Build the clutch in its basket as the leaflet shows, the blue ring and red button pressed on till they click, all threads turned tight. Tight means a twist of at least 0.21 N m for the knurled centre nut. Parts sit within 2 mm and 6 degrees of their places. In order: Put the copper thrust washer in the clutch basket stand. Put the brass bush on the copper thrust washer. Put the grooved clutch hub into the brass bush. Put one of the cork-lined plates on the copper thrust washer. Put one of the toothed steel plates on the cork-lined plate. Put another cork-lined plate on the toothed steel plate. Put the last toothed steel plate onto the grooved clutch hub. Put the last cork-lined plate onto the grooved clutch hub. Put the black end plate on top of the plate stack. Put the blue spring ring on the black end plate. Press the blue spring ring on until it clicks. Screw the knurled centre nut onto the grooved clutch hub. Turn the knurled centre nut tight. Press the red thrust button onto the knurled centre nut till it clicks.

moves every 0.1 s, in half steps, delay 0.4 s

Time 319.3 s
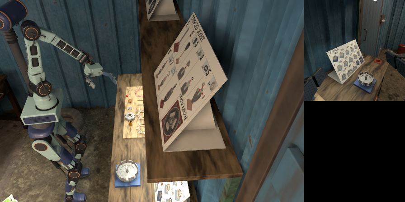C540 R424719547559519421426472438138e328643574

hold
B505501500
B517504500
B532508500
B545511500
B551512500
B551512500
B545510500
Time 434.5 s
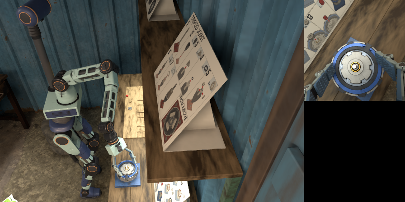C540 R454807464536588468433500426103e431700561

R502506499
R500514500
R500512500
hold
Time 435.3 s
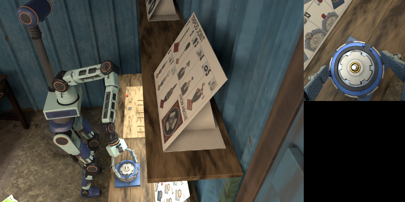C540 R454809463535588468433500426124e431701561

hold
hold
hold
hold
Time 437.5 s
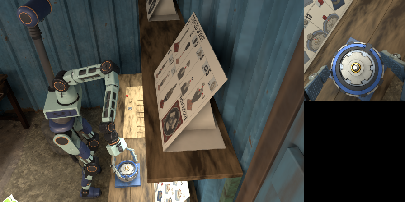C540 R454807463534588469433500426123e431700562

R497464572504486507460
R495490591507482510460e491472559
R494506600507480510460e493480562
R494512604507478510471e489480560
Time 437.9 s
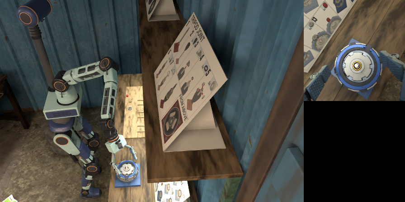C540 R454798467535589470435500424108e429692567

R494512607507478510500e485480560
R494510604506478513500e482480560
R494512604506478513500e482482560
R494512604507478510500e479484559
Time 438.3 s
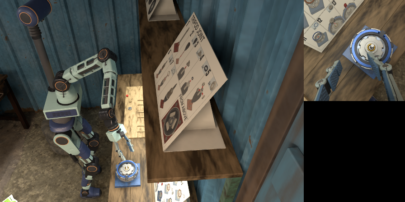C540 R453796490533592479448499415045e426686580

R493510603505478508500e476486559
R493510603504478509500
R494510604504478509500
R494510604505478511500
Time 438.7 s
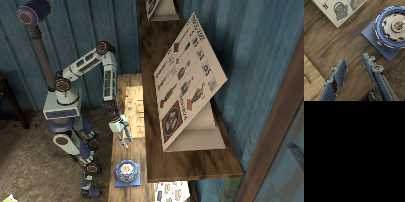C540 R452798510528595487461499408044e422682594

R494510604502478511500e467494562
R494512604502478511500e465498564
R494512604502478511500e464496557
R494510604503480508500e460496555
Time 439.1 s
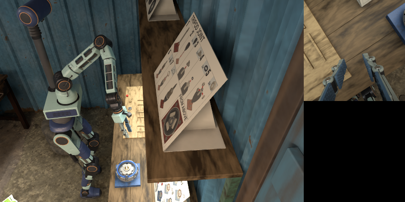C540 R451801535523597494478499402044e415679607

R494510604503480508500
R493510603501478509500
R493510603501478509500
R493510603501478509500e457510552
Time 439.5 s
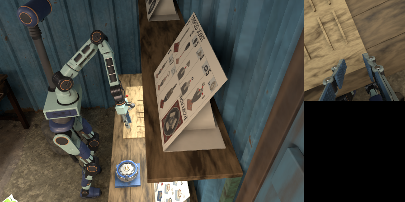C540 R450803555517599497493499400044e407678620

R494510604499478510500
R494510604499480510500
R495510601499480510500
R494512597500480507500
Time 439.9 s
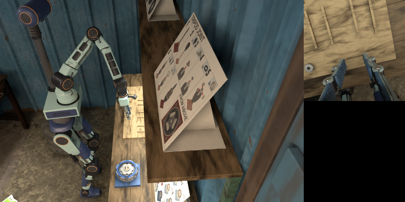C540 R448805578511599500509499400044e397679632

R493528584500482507500
R494542564501486504500e494536530
R500544536501492502500e506534520
R502534513
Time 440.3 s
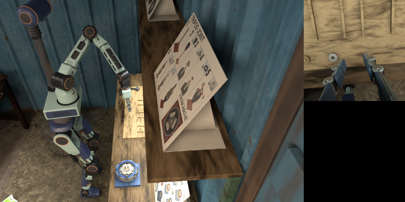C540 R448807600503600500525499403044e388682641

R501520502
hold
hold
hold
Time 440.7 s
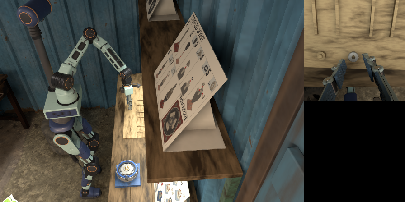C540 R447815612500600499533499406044e388689646

R498510497501500502500
R496520498
R497524499
R497520499
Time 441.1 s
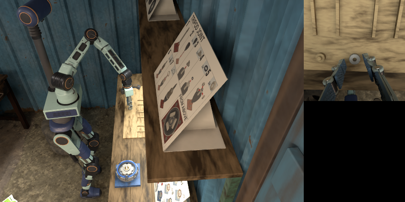C540 R447817612501600500533500406044e389689646

R500512500
R502504499
hold
R500500500500500500472
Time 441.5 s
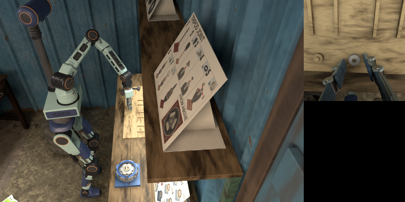C540 R446821612500600500533500406044e391691646

hold
hold
hold
hold
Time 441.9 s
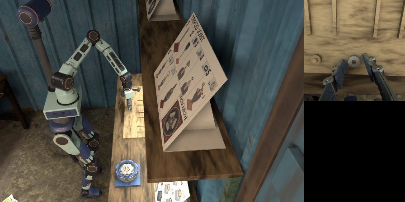C540 R447822612500600500533500406044e392691646

hold
hold
hold
R500480500
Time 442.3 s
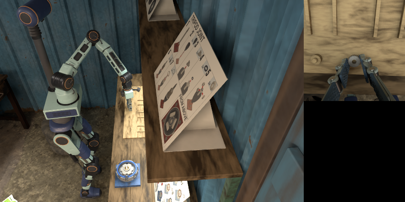C540 R446822612500600500533500406028e392692646

R501460497
R501446487500498500500
R502444470500494500500
R503454443499486503500
R504468416498480501500e529478464
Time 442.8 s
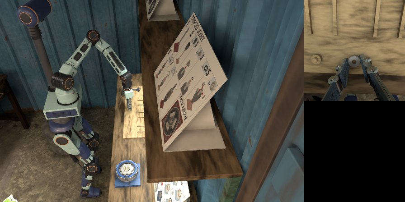C540 R447818612500600500533500406028e390689645

R506478400500478500500e541482456
R507484397500478500500
R506484393498476501500
R506484393498476501500
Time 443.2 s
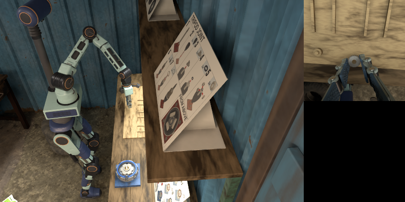C540 R447808600500600500542500409028e391681639

R506484396498476501500
R506484396497476499500e541494439
R506484396499476498500e540496440
R507484395500476500500e539498436
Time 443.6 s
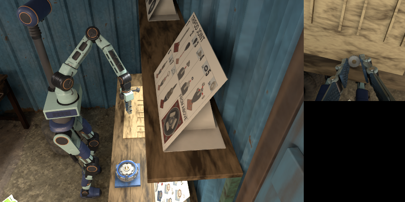C540 R448805580499600501556501417028e402678626

R506484393498476501500e536500431
R507484395497476499500e532500431
R506482396499476498500e530502430
R504484397500476500500e529506428
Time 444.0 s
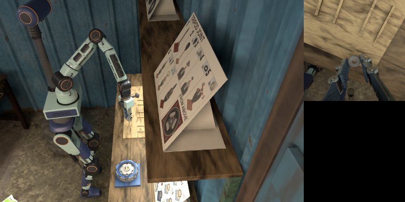C540 R449801557500600500570501428028e411676612

R506486396498476501500e527508428
R507484397497476499500e522510428
R506484396499476498500e520512425
R506484396499476498500e516516422
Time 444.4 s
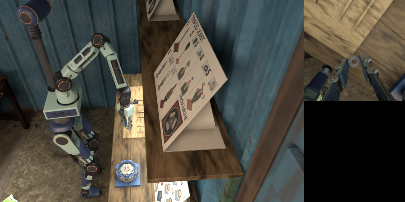C540 R450797534499600500582501442028e418677596

R507484395500476500500e513518422
R507484397500476500500e511520421
R507482395499476498500e508522418
R505484394499476498500
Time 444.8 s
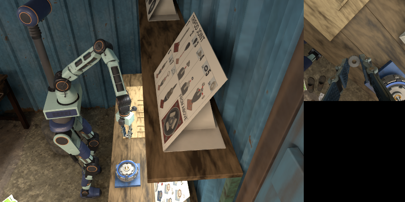C540 R451794509499600500592501461028e422680579

R506484396499476498500
R506488400499478498500
R507500412499480498500
R505514427499484498500
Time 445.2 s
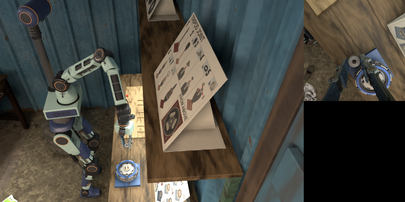C540 R452791489499600500597501476028e424685561

R503528457499490498500
R502532484
R502520499
hold
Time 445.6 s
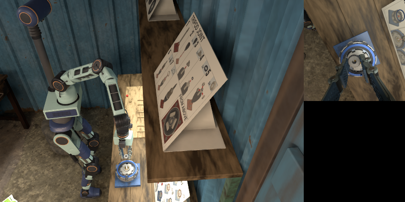C540 R453790466499600501600501493028e423693544

hold
hold
R497504499
R494508499
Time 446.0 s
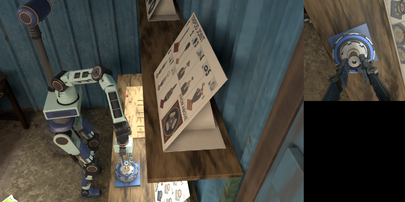C540 R453795464500600500600500495028e423696542

R496514501
R500518500
R500520500
R500520500
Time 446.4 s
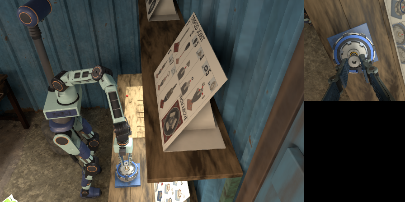C540 R452796464500600500600500495028e423696542

R500518500
R500516500
hold
R498502501
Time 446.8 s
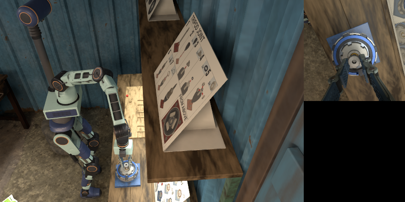C540 R452800464500600500600500495028e424698541

hold
hold
R498502501500524500500
R498502501500550500500
R498502501500576500500
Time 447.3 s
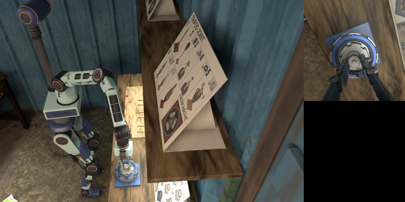C540 R453801464500600500600500495028e424699541

R498502501500594500500
R500502500500600500500
R500502500500604500500
R500502500500602500500
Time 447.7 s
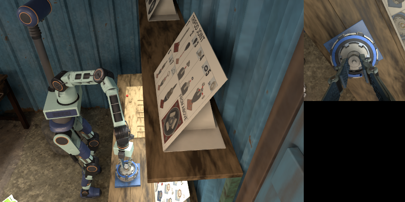C540 R452801464500600500592500461028e425701542

R500502500500604500500
R502502499500604500500e512524514
R502502499500604500500
R502502499500602500500
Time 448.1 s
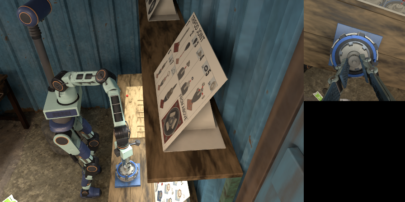C540 R452802464500600500531500405028e428704544

R501502497500602500500
R501502497500602500500
R501504497500604500500
R501504497500604500500
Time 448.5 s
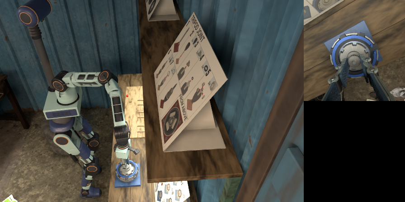C540 R452802464500600501455500411028e430708546

R499504496500604500500
R499504496500604500500
R499504496500604500500
R498504494498604501500
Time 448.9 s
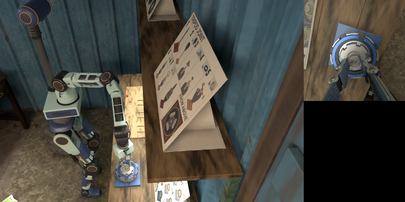C540 R452802465500600501405500468028e431712548

R497504495498604501500e506520506
R497504495498604501500
R497504495498604501500
R497504495500604500500
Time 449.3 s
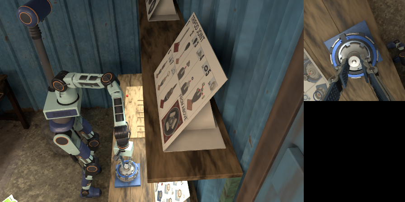C540 R453802465500600501406500535028e432714548

R495504496500602500500
R495504496498604501500
R495504496499604503500e504520502
R496504498500606500500
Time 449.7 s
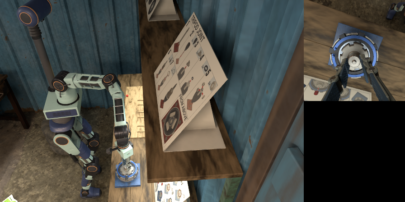C540 R453802464501600501467500594028e433717549

R494504499500602500500
R494504499501604502500
R494504499501598502500
R496504501501586502500
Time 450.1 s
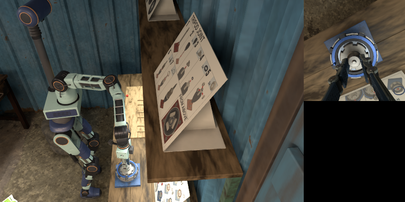C540 R453802464501600500534500594028e434720550

R496504501501564502500
R496504501500534500500
R496504501500512500511
R496504501501502502500
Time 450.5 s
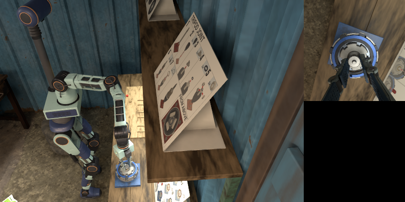C540 R453802464500600500590500544028e434721550

hold
hold
hold
hold
